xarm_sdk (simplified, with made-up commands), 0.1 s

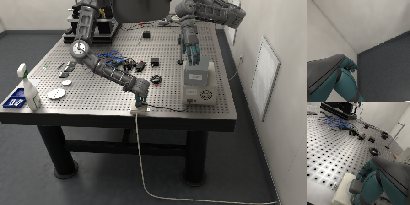R 345 -103 53, -8 -16 -98, -93 37 2, 41, tips 15 19 124, 21 74 125, 4 75 125, -13 74 121. L 467 137 369, 0 0 -100, -100 0 0, 96, tips 15 12 123, 21 -106 124, 4 -106 125, -13 -107 122. Base. Camera 1498 -230 941, -78 15 -61, 21 98 -4
right.set_servo_cartesian([345.2, -102.7, 52.7, 179.0, -10.2, -111.7])
right.set_gripper_position(362)
right.move_thumb(15.0, 18.6, 124.2)
right.move_index(21.1, 74.4, 125.2)
right.move_middle(4.1, 74.5, 125.1)
right.move_ring(-12.7, 74.2, 121.2)
left.set_servo_cartesian([466.5, 137.4, 368.9, 179.9, 0.0, -89.9])
left.set_gripper_position(850)
left.move_thumb(15.1, 12.0, 123.1)
left.move_index(21.1, -105.7, 124.2)
left.move_middle(4.0, -106.2, 125.3)
left.move_ring(-12.5, -106.9, 121.5)
base.move(0.0, 0.0, 0.0)

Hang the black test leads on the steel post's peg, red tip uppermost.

right.set_servo_cartesian([345.2, -102.7, 59.7, 179.0, -10.2, -111.7])
right.set_gripper_position(700)
right.move_thumb(15.0, -5.4, 124.2)
right.move_index(21.1, 99.4, 125.2)
right.move_middle(4.1, 98.5, 125.1)
right.move_ring(-12.7, 96.2, 122.2)
left.set_servo_cartesian([466.5, 137.4, 368.8, 179.9, 0.0, -90.0])
base.move(0.2, 0.0, 0.0)
